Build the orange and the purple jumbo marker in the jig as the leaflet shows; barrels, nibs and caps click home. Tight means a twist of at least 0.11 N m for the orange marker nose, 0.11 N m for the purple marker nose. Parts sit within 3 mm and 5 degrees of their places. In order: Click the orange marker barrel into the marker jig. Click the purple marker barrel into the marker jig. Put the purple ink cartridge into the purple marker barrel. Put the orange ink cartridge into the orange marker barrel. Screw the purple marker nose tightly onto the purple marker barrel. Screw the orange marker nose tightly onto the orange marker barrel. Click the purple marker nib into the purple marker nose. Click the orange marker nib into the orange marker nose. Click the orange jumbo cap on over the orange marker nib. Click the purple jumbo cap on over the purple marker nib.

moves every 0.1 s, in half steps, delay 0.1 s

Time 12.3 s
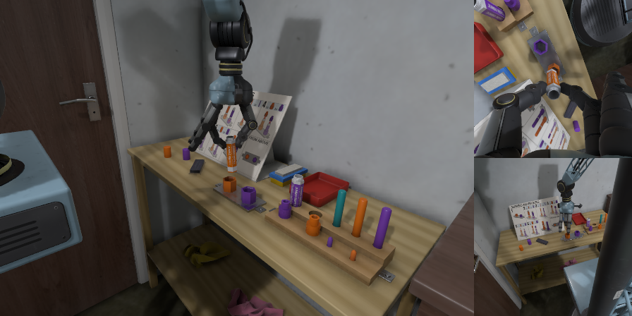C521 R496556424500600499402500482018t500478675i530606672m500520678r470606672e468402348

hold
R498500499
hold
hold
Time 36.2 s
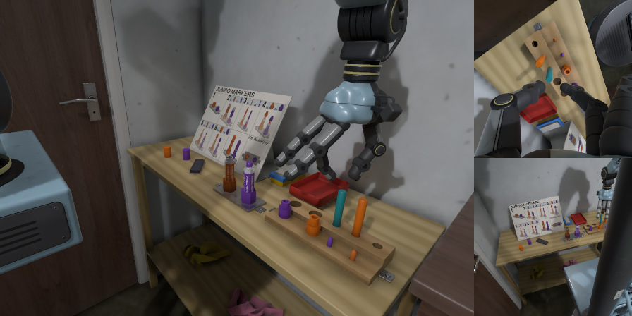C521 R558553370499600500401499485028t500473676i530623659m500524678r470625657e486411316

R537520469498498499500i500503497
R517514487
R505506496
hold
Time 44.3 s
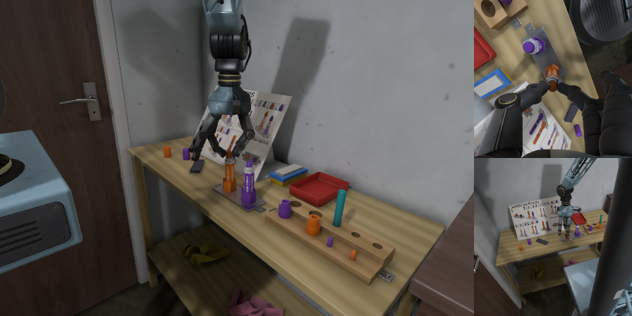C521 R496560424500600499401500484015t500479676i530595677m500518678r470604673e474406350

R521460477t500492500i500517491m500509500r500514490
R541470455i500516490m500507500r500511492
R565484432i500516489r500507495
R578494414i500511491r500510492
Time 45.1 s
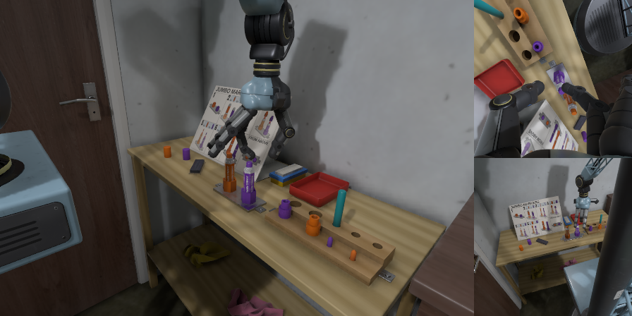C521 R519554399499600500401499484033t500471676i530623658m500527678r470622660e474403332

R557554436501500498500r500503497
R541568455
R522568476i500504496r500504496
R509556489i500505496
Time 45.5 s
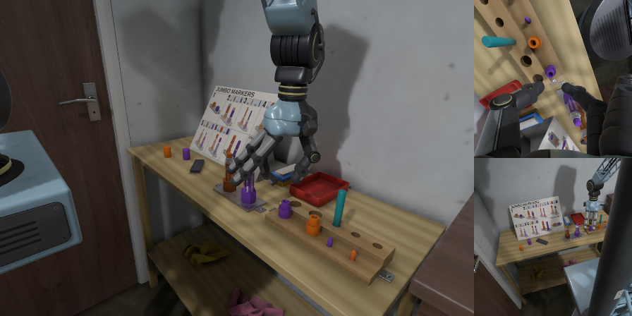C521 R530566387499600500401499484033t500471676i530620661m500527678r470622660e483408326

R501532498
hold
Ri500501499
Rr500505496
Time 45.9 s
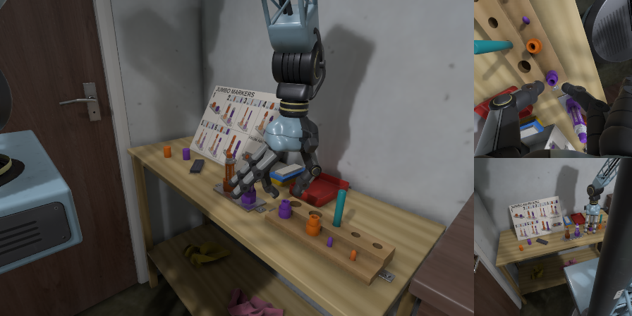C521 R531572386500600500401500484033t500471676i530625657m500527678r470622660e488412328

hold
Rr500503497
hold
hold
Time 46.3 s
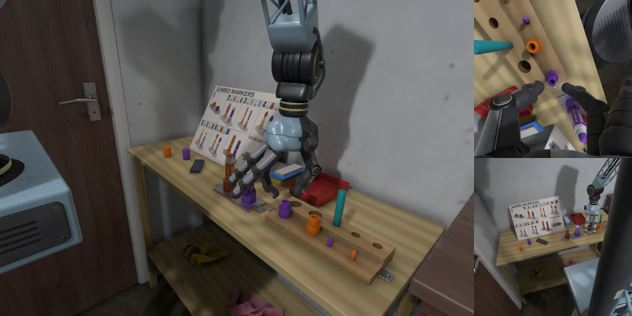C521 R531571386500600500401500484033t500471676i530625657m500527678r470625656e488412328

R501514498
R503528499
R502536501
R501534503
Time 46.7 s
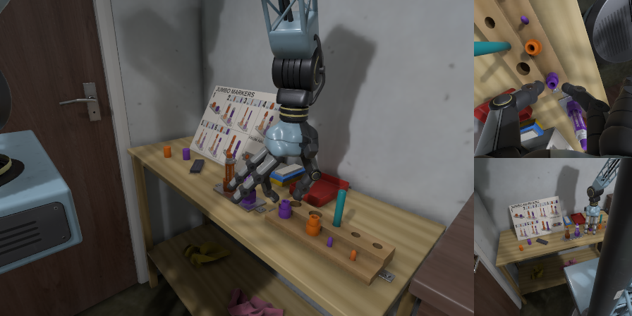C521 R531575386500600500401500484033t500471676i530625657m500527678r470625656e490413329

R498522499
hold
hold
hold
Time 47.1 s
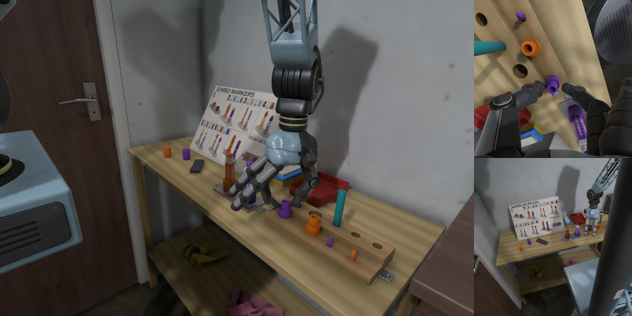C521 R531579386500600500401500484033t500471676i530625657m500527678r470625656e493416331

Rt500502500m500498500
Rt500505500m500495500
hold
Rt500505500m500495500
Rt500505500m500495500
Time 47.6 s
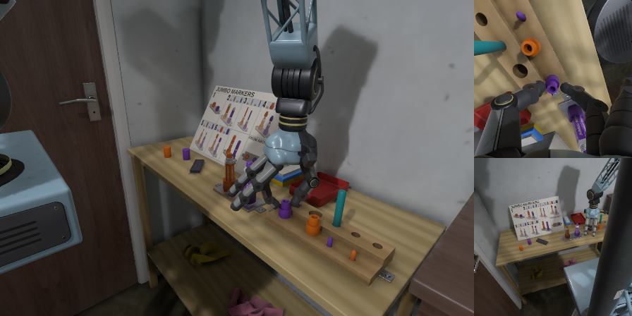C521 R531579386500600500401500484026t500474676i530625657m500524678r470625656e492416331

Rt500505500m500495500
Rt500505500m500495500
Rt500501500m500499500
Rt500505498i500498502m500492497r500497503
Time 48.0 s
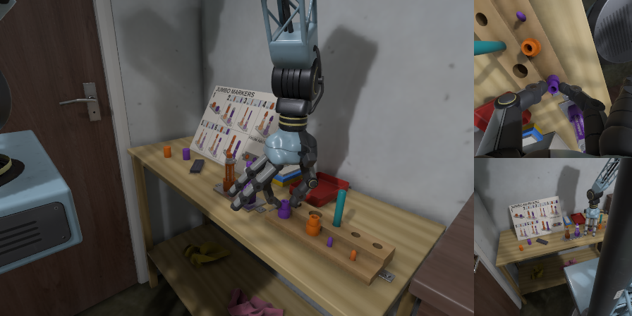C521 R531579386500600500401500484017t500479676i530625657m500520679r470625656e492416331

Rt500509496i500494505m500484493r500493506
R500496500t500513495i500493506m500479491
R499480502500498500500i500492506r500492506
R494458506500492500500i500492506r500492506
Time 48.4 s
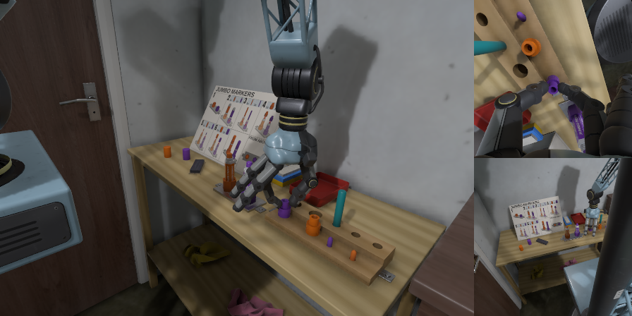C521 R531578386500600500401500484015t500480675i530619662m500518677r470619662e492416330

R482430522500474500500i500492506r500492506
R466408540500456500500i500492505r500492505
R454398554500440500500i500492505r500492505
R447404557500434500500i500492505r500492505
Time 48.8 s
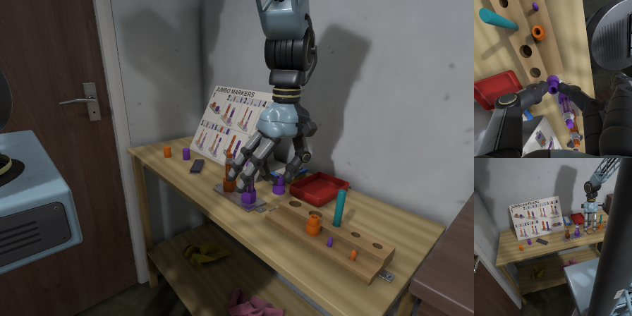C521 R526563392500600500408500462014t500480675i530610668m500518677r470610668e485409327

R444426558499438502500i500492505r500492505
R442452558499448502500t500513495i500492505r500492505
R446482551501462503500
R456502539502476501500
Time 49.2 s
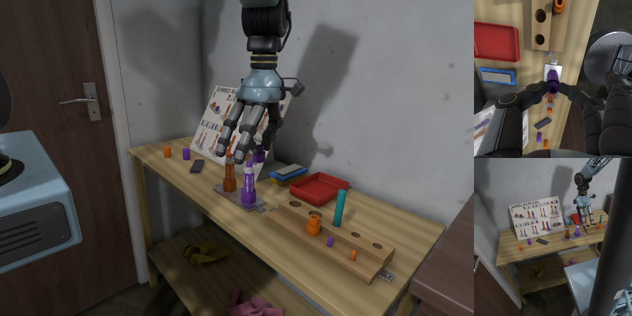C521 R515549404501600500431500428014t500480675i530601674m500518677r470601674e476404325

R475508522
R490504508500496500500
hold
hold
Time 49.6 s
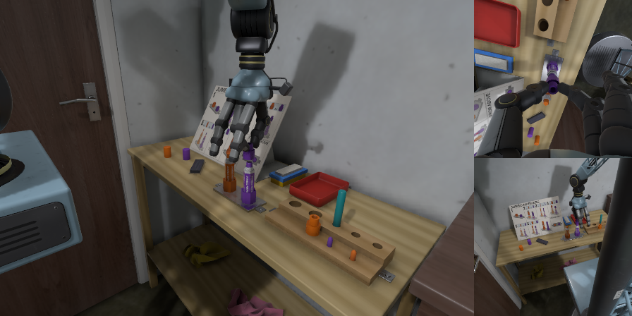C521 R510550408501600500437500422014t500480675i530599675m500518677r470599675e477404328

hold
hold
R500504500499500502500
R502508501
R501510503499500502500
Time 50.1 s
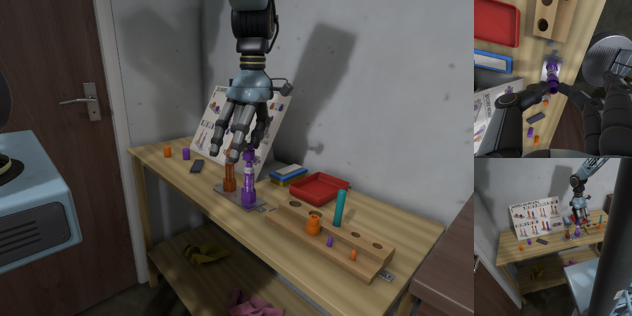C521 R510550408500600500437499422014t500480675i530599675m500518677r470599675e477404327

R502510501
R500512500
R500514500
R500514500
